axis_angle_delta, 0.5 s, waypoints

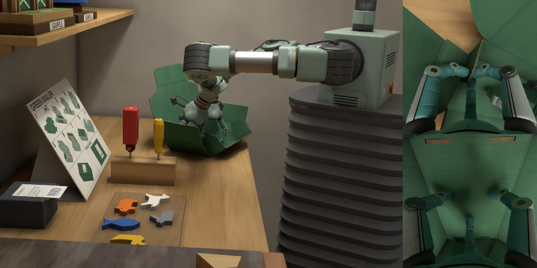R 554 -63 876, 0 1 -100, -86 51 0, 71, tips 0 -47 146, 39 23 145, -34 19 145. L 590 74 918, 51 -4 -86, 71 -55 44, 1, tips 0 9 130, 9 -5 133, -6 0 130. Base. Camera -313 1636 1438, 45 -85 -27, -88 -48 5

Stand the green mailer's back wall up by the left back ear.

right position: -0.1 -0.1 -0.6; rotation: 0.99 0.10 -0.14 0.5; gripper: 9.0; thumb: 0.0 -0.7 0.1; index: 0.7 0.4 0.2; middle: -1.2 0.7 0.1
left position: -1.8 0.0 -2.4; rotation: 0.30 -0.95 0.04 0.7; gripper: 1.0; thumb: 0.0 -1.5 -1.3; index: -2.5 1.3 -2.6; middle: 1.9 0.8 -2.0
base: 0.0 0.0 0.0
